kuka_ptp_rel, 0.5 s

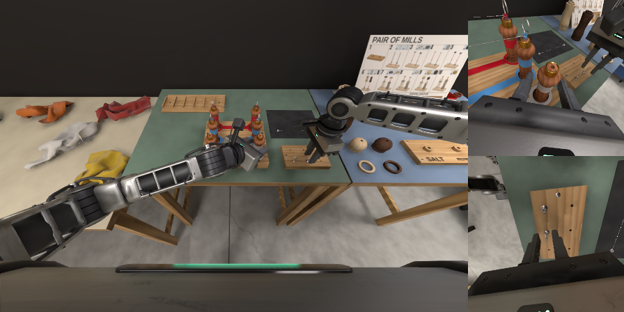R joints 77 56 -96 103 80 -77 -49, 419 -262 52, -3 -1 -100, 99 13 -3, 24. L joints 35 23 -71 111 5 -47 42, 437 -81 89, 62 -63 -47, -71 -71 0, 50. Torso joints 478. Base. Head 0 55. Camera 112 0 490, 57 0 -82, 0 -100 0

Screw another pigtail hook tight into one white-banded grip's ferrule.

R: PTP_REL {A1 -0.03, A2 -0.01, A3 -0.01, A4 -0.05, A5 -0.01, A6 0.03, A7 -0.03}
R: GRIP(0.0)
